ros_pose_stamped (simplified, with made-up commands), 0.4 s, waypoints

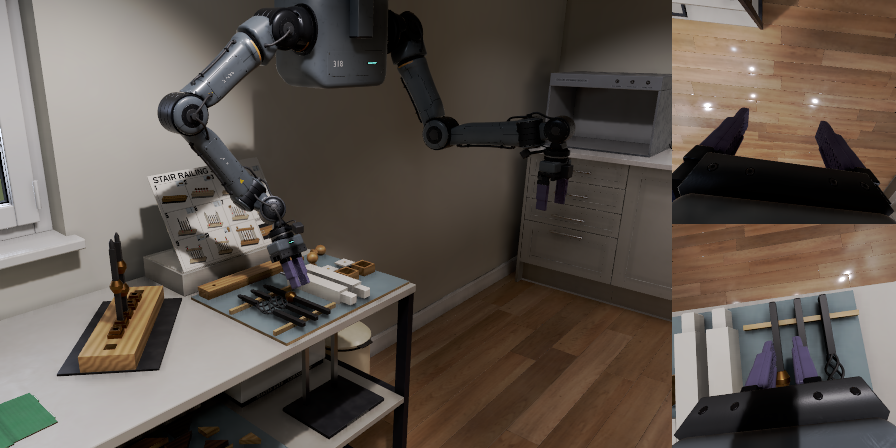R 187 -296 93, 50 5 -86, 14 -99 3, 25. L 550 332 276, 0 0 -100, 0 100 0, 94. Camera 1301 -1176 698, -71 64 -30, 67 74 0
right_pose: {position: {x: 0.1869, y: -0.2962, z: 0.0929}, orientation: {x: -0.963, y: -0.071, z: -0.261, w: 0.005}}
right_gripper: {position: 0.0253}
left_pose: {position: {x: 0.5501, y: 0.3318, z: 0.2758}, orientation: {x: 0.000, y: 1.000, z: 0.000, w: 0.000}}
left_gripper: {position: 0.0940}

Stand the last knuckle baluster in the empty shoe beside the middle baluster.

right_pose: {position: {x: 0.1921, y: -0.2805, z: 0.0887}, orientation: {x: -0.956, y: -0.051, z: -0.289, w: 0.015}}
left_pose: {position: {x: 0.5501, y: 0.3313, z: 0.2756}, orientation: {x: 0.000, y: 1.000, z: 0.000, w: 0.000}}
